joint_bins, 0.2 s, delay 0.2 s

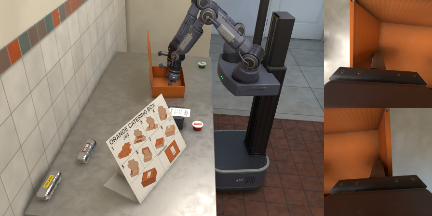R joints -27 57 -19 100 -36 24 50, 510 -118 35, 21 -13 -97, -6 -99 12, 0. L joints -33 61 -23 97 -27 23 43, 519 88 34, 24 13 -96, 0 -99 -13, 0. Torso joints 556. Base. Camera 690 1823 1046, -6 -83 -55, -100 6 2

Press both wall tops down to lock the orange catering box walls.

127 129 124 130 127 124 130 0 130 127 125 131 127 123 127 0 128 128 128 128
